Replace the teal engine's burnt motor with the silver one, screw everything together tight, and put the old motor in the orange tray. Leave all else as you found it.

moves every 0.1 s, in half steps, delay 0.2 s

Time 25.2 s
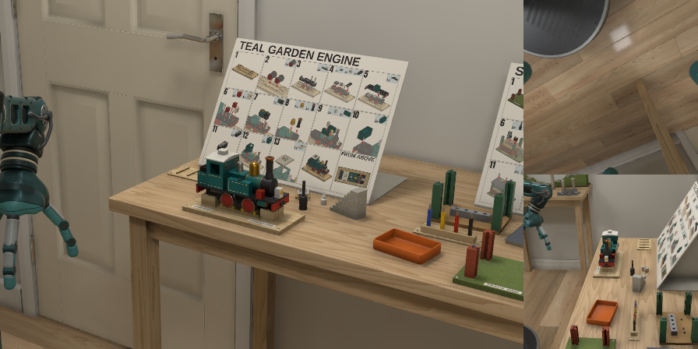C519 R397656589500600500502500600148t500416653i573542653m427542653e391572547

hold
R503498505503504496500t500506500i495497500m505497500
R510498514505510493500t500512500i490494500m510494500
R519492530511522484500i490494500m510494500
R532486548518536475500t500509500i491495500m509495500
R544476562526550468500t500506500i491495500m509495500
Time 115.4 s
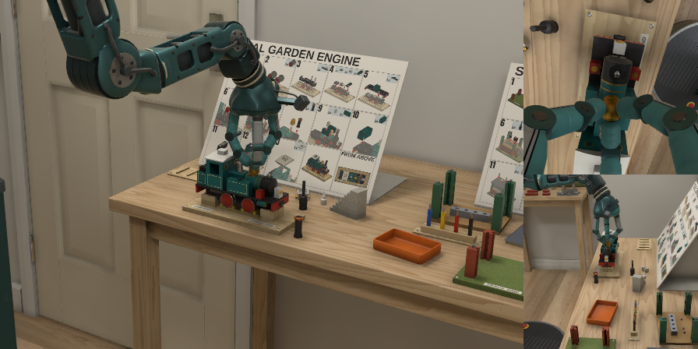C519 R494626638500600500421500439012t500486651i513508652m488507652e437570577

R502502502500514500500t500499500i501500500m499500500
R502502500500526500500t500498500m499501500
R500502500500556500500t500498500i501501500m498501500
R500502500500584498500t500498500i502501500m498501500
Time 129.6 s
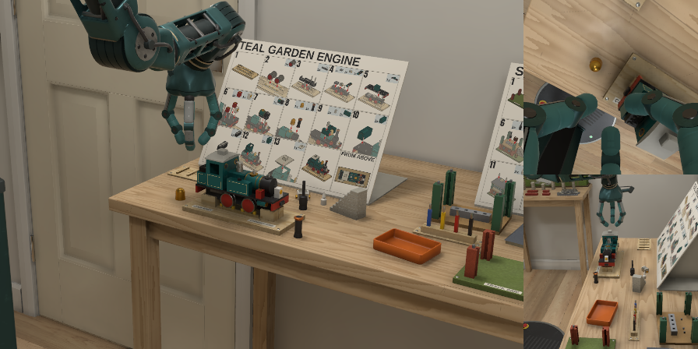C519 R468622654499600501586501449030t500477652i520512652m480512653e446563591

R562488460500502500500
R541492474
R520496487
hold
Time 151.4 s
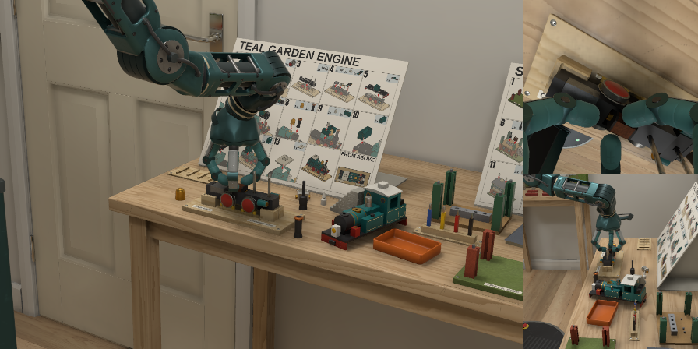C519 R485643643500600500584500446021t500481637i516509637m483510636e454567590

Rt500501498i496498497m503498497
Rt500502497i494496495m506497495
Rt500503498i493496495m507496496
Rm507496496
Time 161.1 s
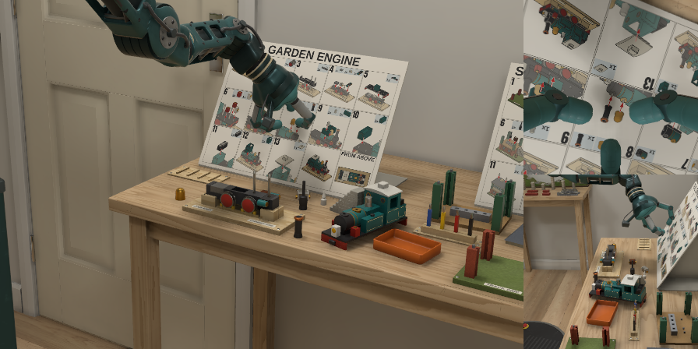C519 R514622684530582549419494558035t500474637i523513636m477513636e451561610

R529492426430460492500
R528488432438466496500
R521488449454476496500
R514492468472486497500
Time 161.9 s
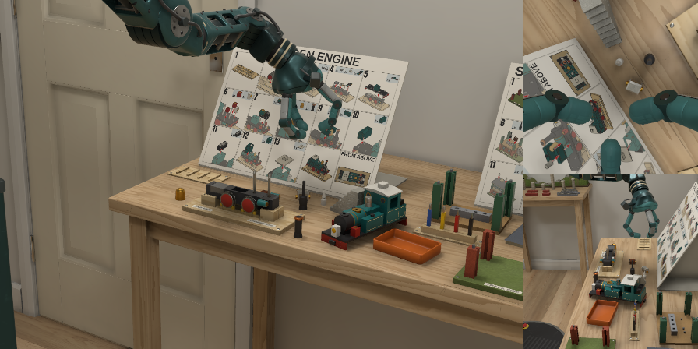C519 R522621662528596496405528513035t500474637i523513636m477513636e455557611

R500500500
hold
R500508500e500506502
R500522500e500522500
R500540500e500536502
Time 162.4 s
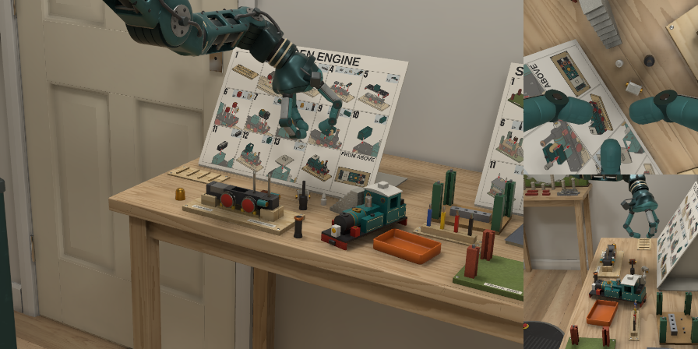C519 R522621662527596497405528513035t500474637i523513636m477513636e455557611

R500552500e502540502
R500552502e501538504
R500544500e502540502
R500540500e500542500
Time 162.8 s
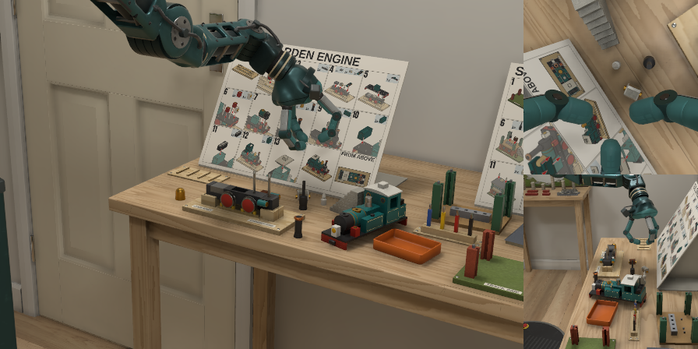C519 R522629662527596497405528513035t500474637i523513636m477513636e455565612

R498542498e500542500
R498540500e500540500
R500540500e500540500
R500540500e500542500
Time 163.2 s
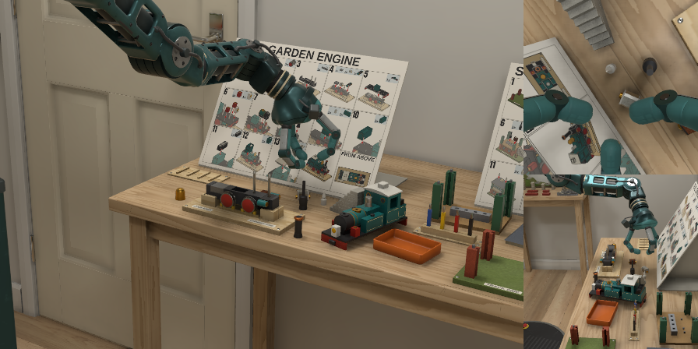C519 R522638662528596497405528513035t500474637i523513636m477513636e455573612

R500534500e500544498
R500518500e498538498
hold
hold
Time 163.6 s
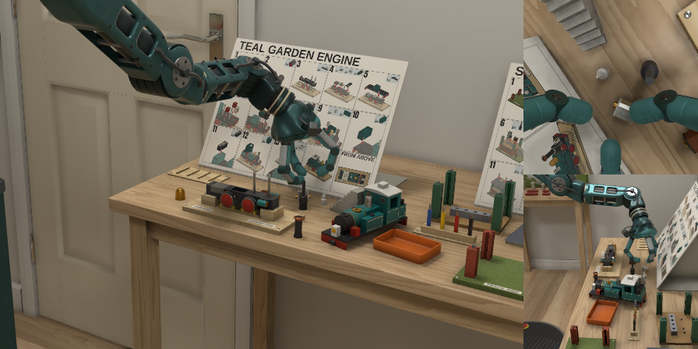C519 R522646662527596497405528513035t500474637i523513636m477513636e454582611

hold
hold
R502514502
R501526504500498500500
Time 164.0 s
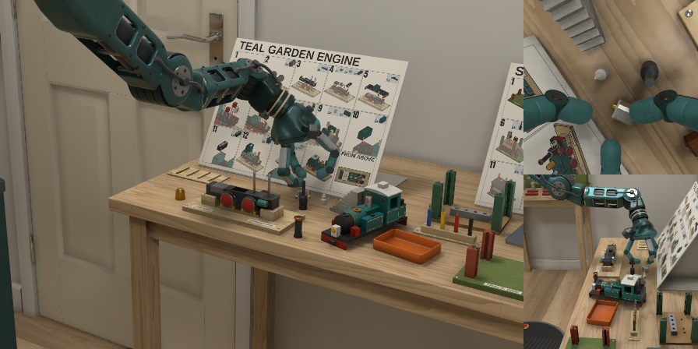C519 R522646662527596497405528513035t500474637i523513636m477513636e454582611

R502532502
R500528502
R500516500
hold
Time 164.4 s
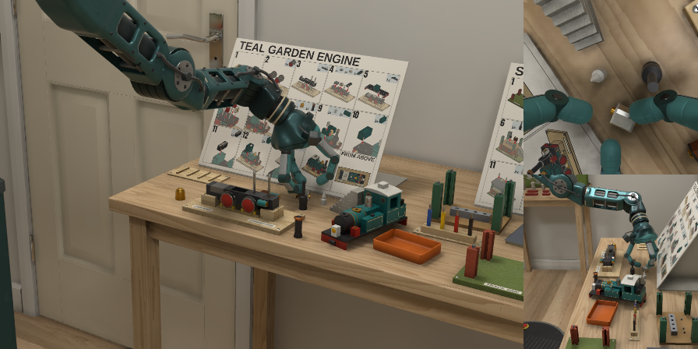C519 R522650662527596497405528512035t500474637i523513636m477513636e456579614

hold
R500500500t500503500i498499500m502499500
R500502500t500506500i493496500m507496500
Ri491495500m509495500
R500502500t500504500i496498500m504498500
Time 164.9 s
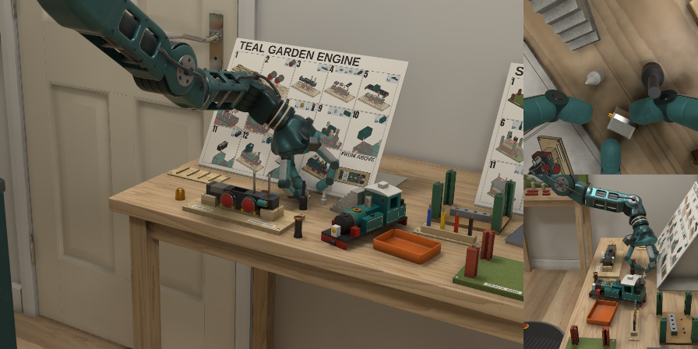C519 R522652662527596497405528512033t500475637i522513636m478513636e456578614

Rt500503500i496498500m504498500
Rt500503500i500500499m500500499
Rt500503500m501500500
Rt500500499i497499498m502499498
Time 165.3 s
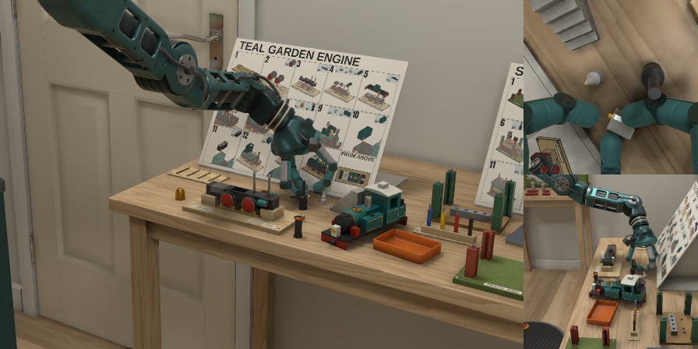C519 R522652662528596497405528512021t500481637i516509637m484509637e456578614

Rt500501498i495497497m505497497
Rt500502497i492495496m507496496
hold
hold
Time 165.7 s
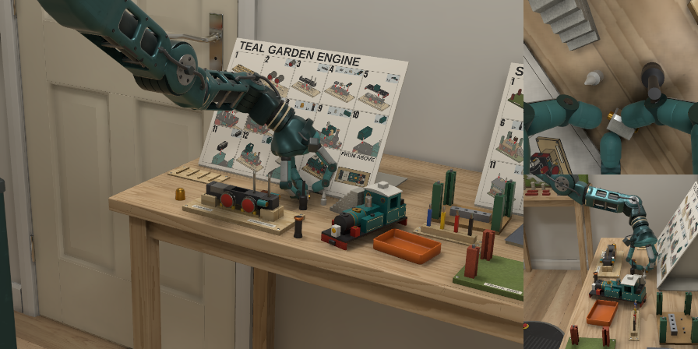C519 R522652662527596497405528512020t500483635i516509636m484509636e456578614

Rm508496495
R500500500
R500490500e501484504
R500476500e503470505
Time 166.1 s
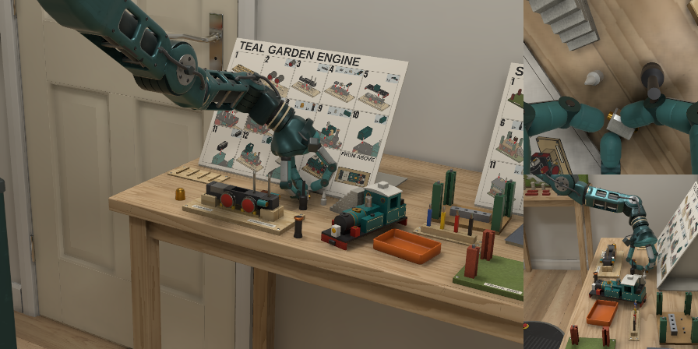C519 R522652662527596497405528512018t500485634i516509637m484509637e456578614

R500468502500500500500e502464502
R498480498e502478500
Re500492500
hold
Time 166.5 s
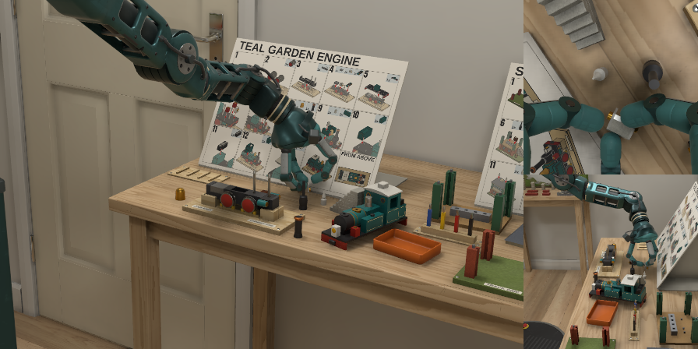C519 R522647662527596497405528512018t500485634i516509637m484509637e456572615

hold
hold
hold
R500486500
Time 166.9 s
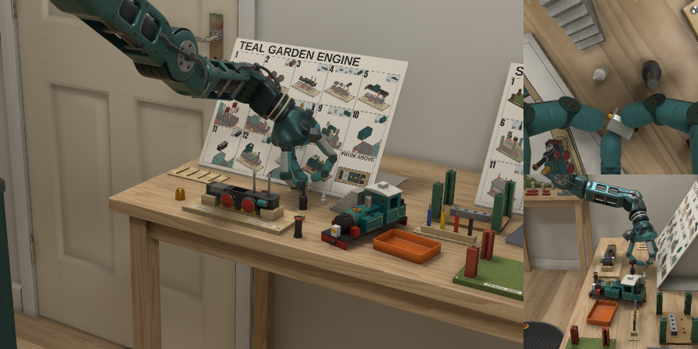C519 R522647662527596497405528512018t500485634i516509637m484509637e457572615

R500472500
R500456500
R500448500
R500452500
